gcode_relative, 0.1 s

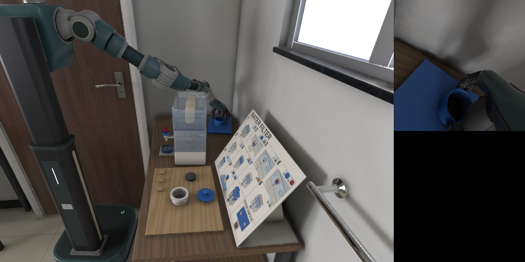R 354 -719 41, 0 0 -100, -10 -100 0, 58, tips 16 14 124, 24 86 126, 6 87 125, -10 43 56, -22 42 51. Base. Camera -849 -605 628, 87 2 -49, 2 -100 0

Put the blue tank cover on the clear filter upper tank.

G91 G1 X-0.4 Y0.3 Z0.5 A0.0 B0.0 C0.0 S42.9
M100 (base) -0.1 -0.2 -0.1
